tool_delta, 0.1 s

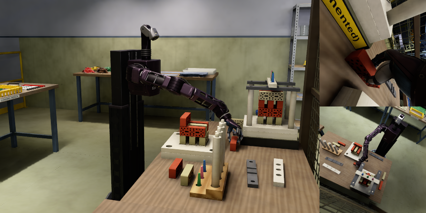R 400 546 1669, -13 91 -40, 95 0 -30, 28, tips 13 19 105, 20 59 106, 6 59 106, -9 34 56, -18 32 50. Base. Camera 586, 0 21 98, 100 0 0

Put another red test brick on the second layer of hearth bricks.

R500500500500500500485t500504499i500497500m500496500l500500500 B500500500
